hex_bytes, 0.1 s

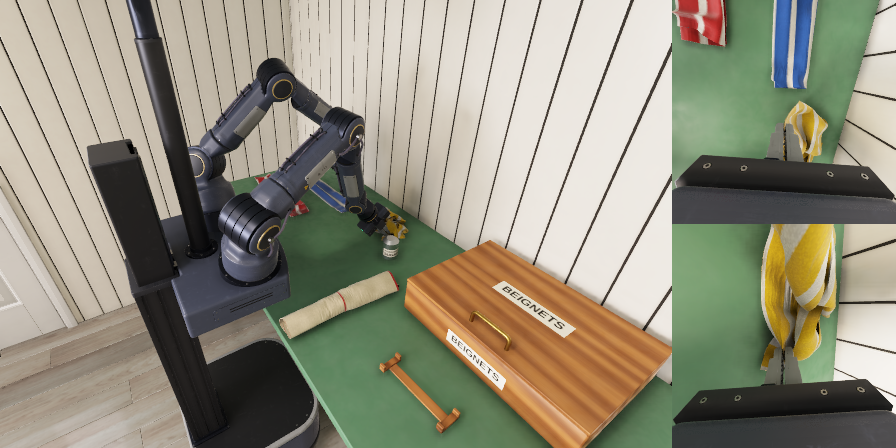R 178 763 1114, 52 79 33, 67 -62 42, 3. L 39 627 1267, 14 99 9, 84 -17 52, 2. Base. Camera 794, 0 55 84, 100 1 0

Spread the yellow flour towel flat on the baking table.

80081F7D0819806803F8680B80D7EF7EF7F97F1FAA800800800
